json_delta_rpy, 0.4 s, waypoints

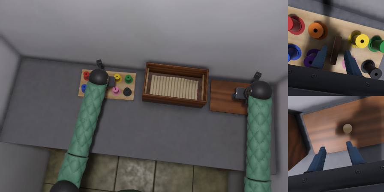R 717 -577 136, 20 -2 -98, -13 -99 -1, 51. L 831 79 45, 26 -2 -97, -9 -100 0, 42. Camera 363 -103 1288, 30 -1 -95, -2 -100 1

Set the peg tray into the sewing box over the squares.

{"right": {"position": {"x": 16.2, "y": -47.2, "z": -34.8}, "rotation": {"roll": -0.3, "pitch": -0.1, "yaw": -0.2}}, "left": {"position": {"x": 5.6, "y": -0.7, "z": -20.8}, "rotation": {"roll": 0.0, "pitch": -0.1, "yaw": 0.0}}}
